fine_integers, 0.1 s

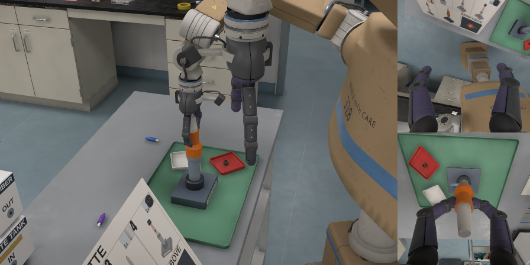R 429 -254 189, 0 1 -100, 36 93 1, 26, tips 0 -21 145, 0 21 146. L 369 177 481, 0 0 -100, 0 -100 0, 126, tips 0 75 146, 0 -74 147. Base. Camera 471 767 848, -5 -85 -53, -100 7 -2
42902,-25369,18872,-5821,-30858,-101,2574,0,-2143,14496,0,2091,14586,36926,17680,48142,-31407,-1,45,12610,0,7455,14602,0,-7407,14654,0,0,0

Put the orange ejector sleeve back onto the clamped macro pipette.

42806,-25411,18846,-5816,-30841,-43,4613,0,-3643,14496,0,3591,14586,36931,17655,48149,-31412,-3,32,12610,0,7455,14602,0,-7408,14654,-1,-1,0
